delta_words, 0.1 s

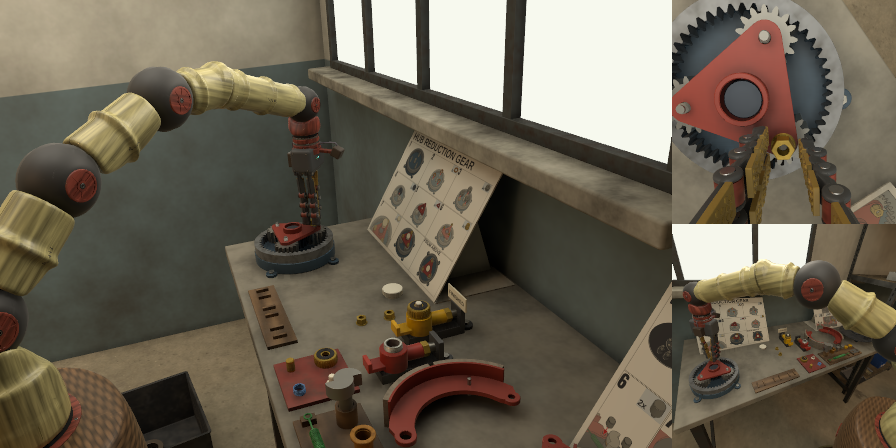R -98 527 1313, 0 100 0, 33 0 94, 27. Camera 1432, -3 39 92, 100 8 0

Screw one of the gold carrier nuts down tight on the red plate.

R down 3 near 1 ccw 25 close 18
